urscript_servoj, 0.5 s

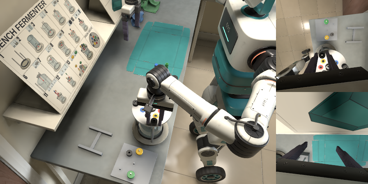R joints 103 37 -97 76 -80 93 -118, 550 -240 232, 0 0 -100, -39 -92 0, 128. L joints 98 60 -93 105 -85 93 -58, 442 303 194, -1 0 -100, 98 -22 -1, 36. Torso joints 388. Base. Camera 501 791 973, 1 -63 -77, -100 -2 0
servoj([1.7973, 0.6450, -1.6882, 1.3238, -1.3992, 1.6308, -2.0675]) # right
rq_move(0) # right
servoj([1.7115, 1.0529, -1.6212, 1.8413, -1.4803, 1.6317, -1.0039]) # left
rq_move(183) # left
set_torso([0.388])
set_base([0.000, 0.000, 0.0000])

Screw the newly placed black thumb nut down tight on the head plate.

servoj([1.8013, 0.6437, -1.6865, 1.3209, -1.3968, 1.6361, -2.0687]) # right
servoj([1.7509, 1.0521, -1.6626, 1.8425, -1.4653, 1.6197, 0.0908]) # left
set_torso([0.385])
set_base([0.000, 0.000, 0.0006])
